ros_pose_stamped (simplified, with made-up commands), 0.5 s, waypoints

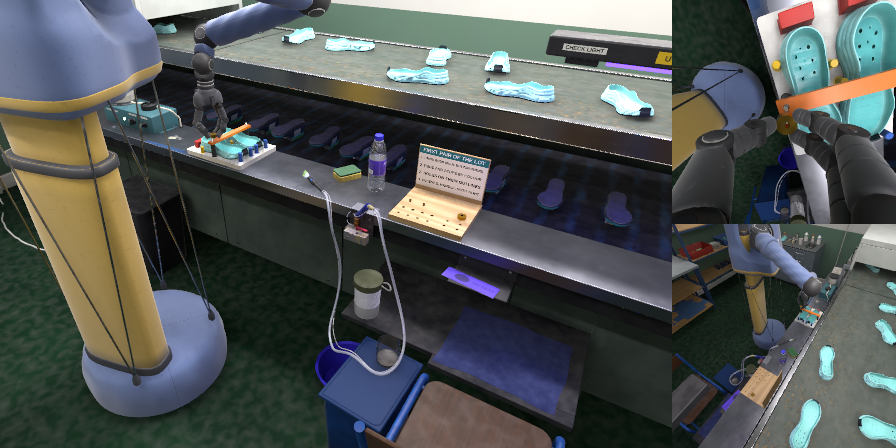R 453 -121 880, -1 1 -100, 83 -55 -1, 18, tips 0 -21 177, 15 20 178, -15 19 178. Base. Camera -1011 -1080 1562, 80 24 -55, 30 -96 1
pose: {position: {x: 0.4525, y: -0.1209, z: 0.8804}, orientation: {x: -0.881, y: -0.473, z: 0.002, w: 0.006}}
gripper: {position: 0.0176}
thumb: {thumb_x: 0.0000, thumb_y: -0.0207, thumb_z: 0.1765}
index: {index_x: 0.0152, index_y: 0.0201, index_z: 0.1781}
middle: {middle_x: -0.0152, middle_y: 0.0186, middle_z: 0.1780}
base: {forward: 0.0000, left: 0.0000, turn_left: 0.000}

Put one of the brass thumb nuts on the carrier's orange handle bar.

pose: {position: {x: 0.4585, y: -0.1111, z: 0.8793}, orientation: {x: -0.881, y: -0.473, z: 0.002, w: 0.006}}
gripper: {position: 0.0029}
thumb: {thumb_x: 0.0000, thumb_y: -0.0133, thumb_z: 0.1740}
index: {index_x: 0.0152, index_y: 0.0121, index_z: 0.1759}
middle: {middle_x: -0.0152, middle_y: 0.0147, middle_z: 0.1769}
